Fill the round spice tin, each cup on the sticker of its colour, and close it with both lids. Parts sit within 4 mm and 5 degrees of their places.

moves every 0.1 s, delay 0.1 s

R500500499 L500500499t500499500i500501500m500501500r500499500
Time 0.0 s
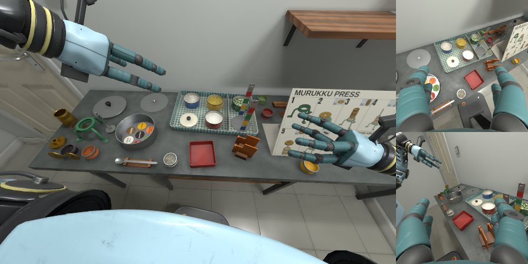C555 R567571296416515553555526579112t519434631i519566631m481566631r481434631e608595197 L467546320544573552584486448112t519566631i519434631m481434631r481566631e380540264 E512555

R500496499 L496499498t500488500i500512500m500512500r500488500
R500491499 L491498497t500488500i500512500m500512500r500488500
R499481499 L481496495t500489500i500511500m500511500r500489500
R499471499 L469495493t500489500i500511500m500511500r500489500
R499468499 L456495492500498501500t500489500i500511500m500511500r500489500
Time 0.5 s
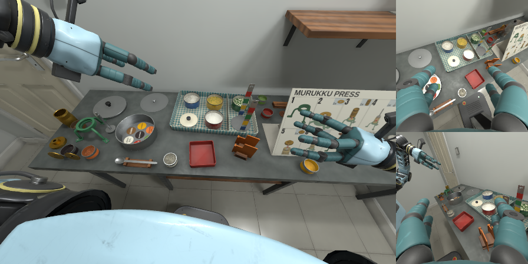C555 R567568296416515553555526579112t519434631i519566631m481566631r481434631e609594198 L463545319544573552584486448090t519553631i519446631m481446631r481554631e380544265 E512555

R499473499 L445497493500495501500t500497500i500502500m500502500r500498500
R499483499 L438500497499492502500t500490500i500516500m500516500r500484500e511552510
R500491499 L436505501498488502500t500497500i500504500m500504500r500496500e507539497
L436509506497484503500i500503499m500503499r500497499e501526485
R500499498 L437513510497481504500e498515478
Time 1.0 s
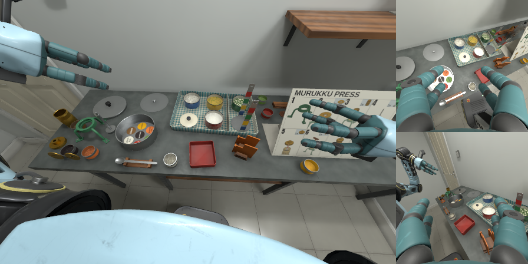C555 R567559296416515553555526579112t519434631i519566631m481566631r481434631e614591201 L439545318539573555589486456065t519541632i519459632m481459632r481541632e383569271 E512555

L439515514496479504500e495510474
L440517516496478504500e495506473
L444520516496477504500e495504472
L449523514496477504500e495502470
L455528512497477504500e496502468
